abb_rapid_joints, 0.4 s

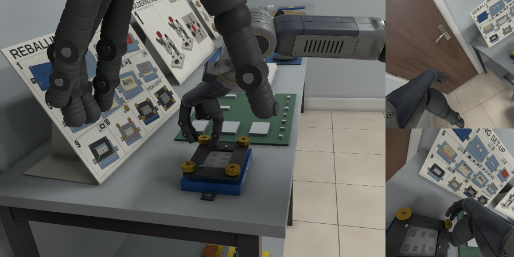R joints -11 5 -4 92 -21 -66 36, 485 -156 49, 0 -1 -100, 95 -31 0, 34, tips 17 21 125, 24 71 125, 7 69 126, -10 40 65, -22 39 59. L joints -36 76 81 135 -47 -107 -85, 362 291 302, 0 0 -100, -100 0 0, 96, tips 15 12 123, 21 -106 124, 4 -106 125, -13 -107 122, -28 -104 102. Torso joints 640. Base. Camera 273 520 390, 30 -86 -41, -95 -28 -9
T_ROB_R: MoveAbsJ [-10.7,4.7,-4.0,92.4,-20.7,-66.1,35.7], vmax, fine, tool0;
T_ROB_R: g_MoveTo 34.5;
T_ROB_R: Set_thumb [17.1,20.8,124.7];
T_ROB_R: Set_index [24.3,71.4,125.3];
T_ROB_R: Set_middle [6.6,69.0,125.6];
T_ROB_R: Set_ring [-10.0,40.3,65.1];
T_ROB_R: Set_little [-21.6,39.2,59.5];
T_ROB_L: MoveAbsJ [-36.4,75.6,80.6,135.1,-47.5,-107.4,-85.1], vmax, fine, tool0;
T_ROB_L: g_MoveTo 96.0;
T_ROB_L: Set_thumb [15.0,12.0,123.1];
T_ROB_L: Set_index [21.1,-105.7,124.2];
T_ROB_L: Set_middle [4.0,-106.2,125.3];
T_ROB_L: Set_ring [-12.5,-106.9,121.5];
T_ROB_L: Set_little [-28.1,-104.4,102.2];
Set_torso [640.0];
Set_base [0.0,0.0,0.0];

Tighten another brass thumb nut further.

T_ROB_R: MoveAbsJ [-9.7,4.2,-3.5,93.0,-17.7,-64.4,30.0], vmax, fine, tool0;
T_ROB_R: g_MoveTo 31.3;
T_ROB_R: Set_thumb [16.3,22.5,124.4];
T_ROB_R: Set_index [23.9,69.3,125.6];
T_ROB_R: Set_middle [6.6,69.2,125.6];
T_ROB_R: Set_ring [-9.5,40.6,65.5];
T_ROB_R: Set_little [-21.4,39.2,59.6];
Set_base [0.1,-0.2,-0.1];
